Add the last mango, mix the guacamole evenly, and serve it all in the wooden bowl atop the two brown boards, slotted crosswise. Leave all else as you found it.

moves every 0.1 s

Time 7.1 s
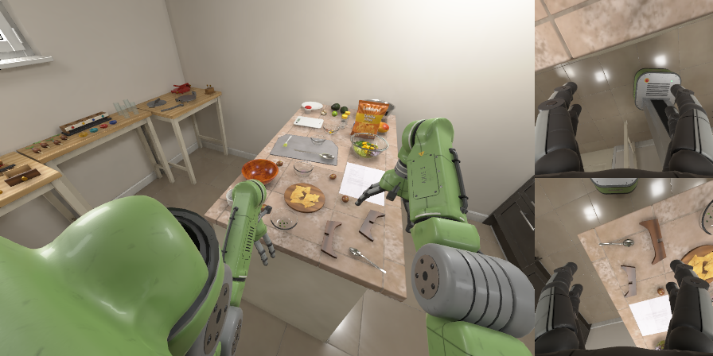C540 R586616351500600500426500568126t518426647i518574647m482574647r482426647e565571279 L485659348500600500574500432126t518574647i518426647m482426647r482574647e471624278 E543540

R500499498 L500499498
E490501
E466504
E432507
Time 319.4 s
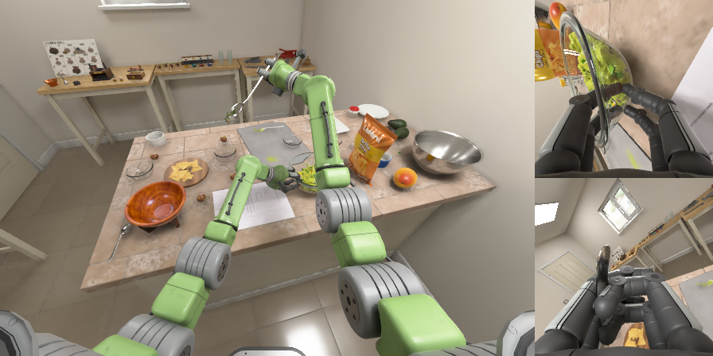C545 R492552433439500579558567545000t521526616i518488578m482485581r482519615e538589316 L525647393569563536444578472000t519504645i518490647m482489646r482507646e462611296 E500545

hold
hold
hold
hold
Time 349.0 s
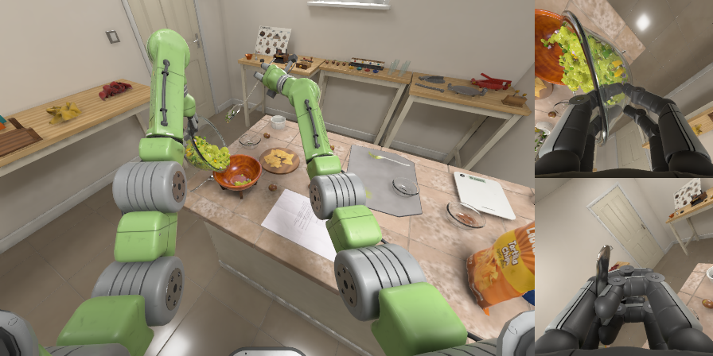C545 R490559446448503585567563539000t520526616i518488578m482485581r482519615e535583320 L429588392479596520404483478000t519504645i518490647m482489647r482507646e445567311 E500545

hold
hold
hold
hold
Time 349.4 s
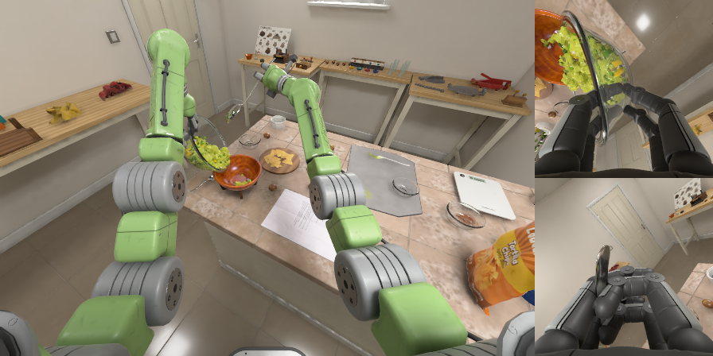C545 R490559446448503585567563539000t521526616i518488578m482485581r482519615e535583320 L429588392479596520404483478000t519504645i518490647m482489647r482507646e445567311 E500545

hold
hold
hold
hold
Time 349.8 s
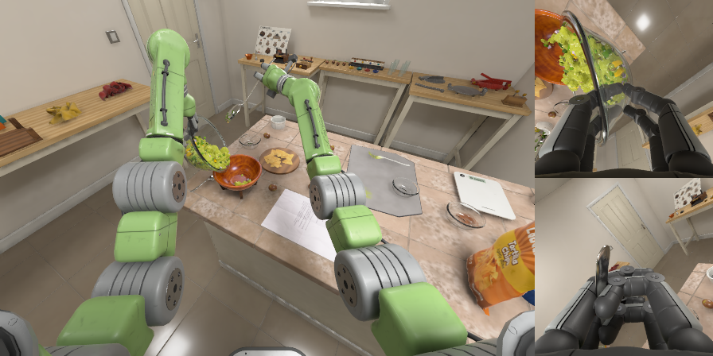C545 R490559446448503585567563539000t521526616i518488578m482485581r482519615e535583320 L429588392479596520404483478000t519504645i518490647m482489647r482507646e445567311 E500545

hold
hold
hold
hold
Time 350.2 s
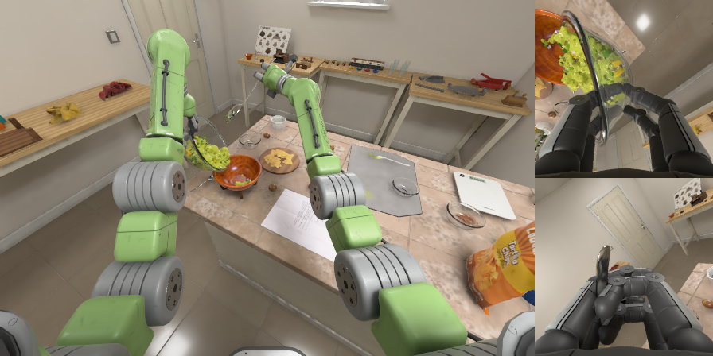C545 R490559446448503585567563539000t520526616i518488578m482485581r482519615e535583320 L429588392479596520404483478000t519504645i518490647m482489647r482507646e445567311 E500545

hold
hold
hold
hold
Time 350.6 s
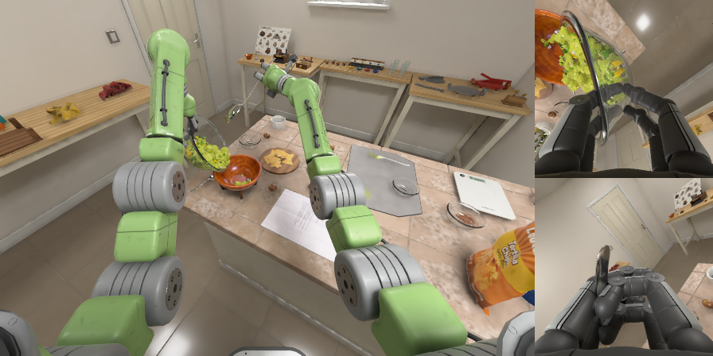C545 R490559446448503585567563539000t520526616i518488578m482485581r482519615e535583320 L429588392479596520404483478000t519504645i518490647m482489647r482507646e445567311 E500545

hold
hold
hold
hold
